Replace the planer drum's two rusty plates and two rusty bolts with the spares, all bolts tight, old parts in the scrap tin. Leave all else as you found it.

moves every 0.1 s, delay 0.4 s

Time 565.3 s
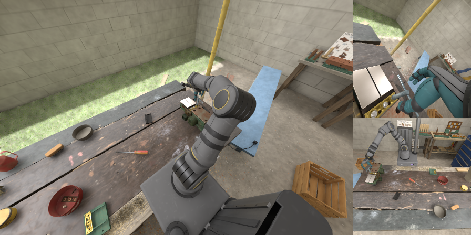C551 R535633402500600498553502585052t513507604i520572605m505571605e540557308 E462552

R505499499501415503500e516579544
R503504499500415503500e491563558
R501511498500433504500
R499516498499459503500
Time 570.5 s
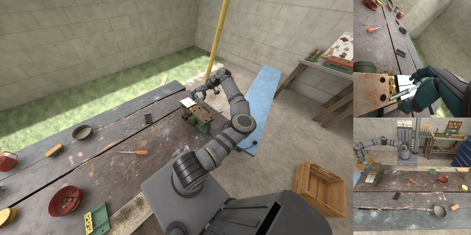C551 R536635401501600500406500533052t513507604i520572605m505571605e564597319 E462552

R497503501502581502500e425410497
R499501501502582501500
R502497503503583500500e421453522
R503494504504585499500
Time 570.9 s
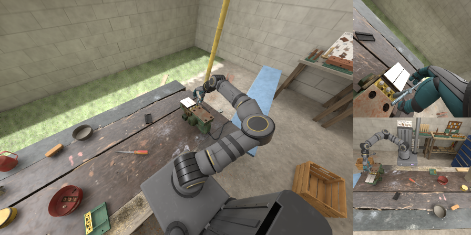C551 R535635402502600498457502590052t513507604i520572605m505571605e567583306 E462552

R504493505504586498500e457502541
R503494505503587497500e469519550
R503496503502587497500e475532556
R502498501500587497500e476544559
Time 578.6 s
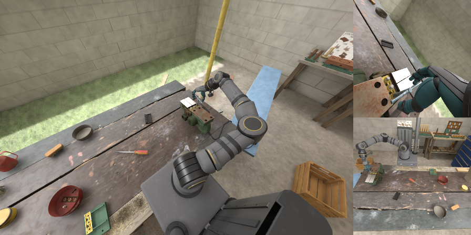C551 R536636402502600499427502568052t513507604i520572605m505571605e567588309 E462552

R503493504504584499500e433476528
R504492505505586498500e454499537
R504493505504587497500e469516546
R504495504503587497500e476530554
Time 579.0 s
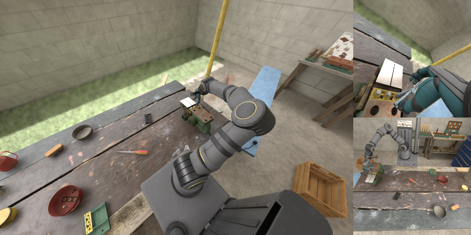C551 R535638402501600496503504600052t513507604i520572605m505571605e550562305 E462552

R502497502501587497500e478541558
R501499500500586498500
R500500498499586498500
R499501497499570498500
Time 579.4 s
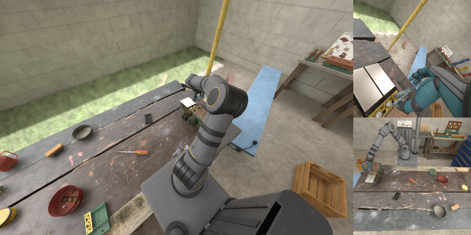C551 R536637403498600498578503562052t513507604i520572605m505571605e534558315 E462552

R498501497498546498500
hold
hold
hold
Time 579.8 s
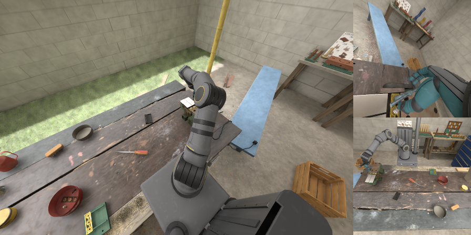C551 R537636403498600501598502478052t513507604i520572605m505571605e527571331 E462552

R500500500500501500500
hold
R500499501500489500500
R499498501500466500500e511471480
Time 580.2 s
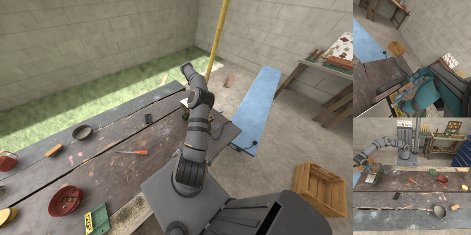C551 R537636403500600500582500442052t513507604i520572605m505571605e523581338 E462552

R498497501500443500500
R497494500500426500500
R496491499500419500500e519444442
R495490498500416500500e518450438
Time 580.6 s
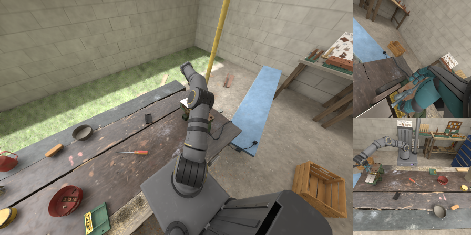C551 R537636403500600500584500445052t513507604i520572605m505571605e523580338 E462552

R495491497500415500500e518459439
R496492497500415500500e520470443
R496495496500415500500e530485451
R498497496500415500500e552506461
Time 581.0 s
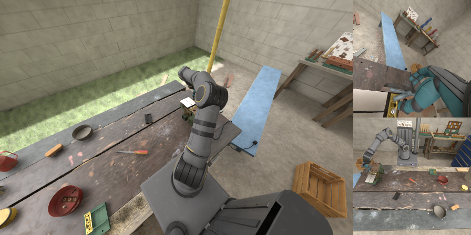C551 R537635403500600500599500515052t513507604i520572605m505571605e528566327 E462552

R499498498501415500500e577535470
R501496499502415501500
R504493501503415502500
R506492500503415503500
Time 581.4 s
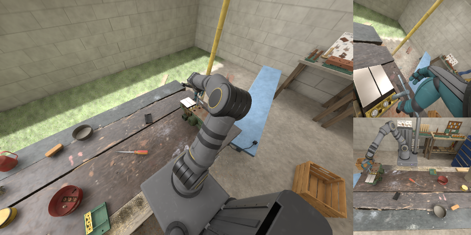C551 R535633402500600498551502586052t513507604i520572605m505571605e535555310 E462552

R506496499502415504500
R505501499500415504500
R502508498500425504500e489555555
R500514498499448503500e486538541
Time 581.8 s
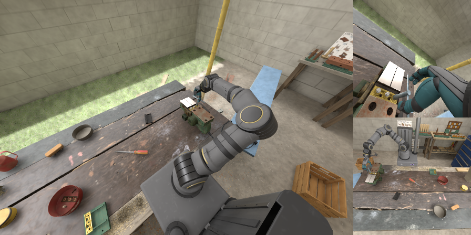C551 R534633402503600497466503594052t513507604i520572605m505571605e558568304 E462552

R499516498499483502500
R498512499499523501500
R498507500499554500500
R497502501500573501500
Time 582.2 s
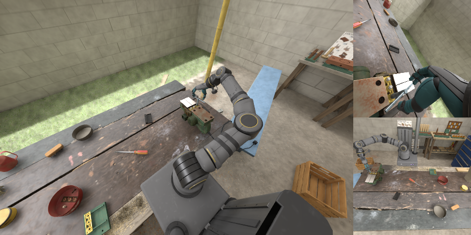C551 R536632402502600501407502538052t513507604i520572605m505571605e565591315 E462552

R497501501501580501500e490430455
R496502501501582502500
R497503500501582502500
R498502501502581501500e409417505
